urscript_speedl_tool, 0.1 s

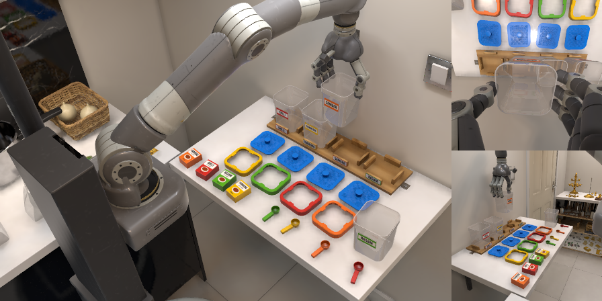R 247 895 1233, -1 100 0, -68 -1 73, 95, tips 0 -63 176, 30 56 178, 0 56 178, -30 56 178. Camera 1193, -8 67 74, 99 11 0

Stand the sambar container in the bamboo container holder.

speedl(in_tool([-0.054, -0.091, 0.239, 0.00, 0.00, 0.00]), a=5)
rq_move(120)
set_thumb([0.000, 0.000, 0.000])
set_index([0.000, 0.000, 0.000])
set_middle([0.000, 0.000, 0.000])
set_ring([0.000, 0.000, 0.000])
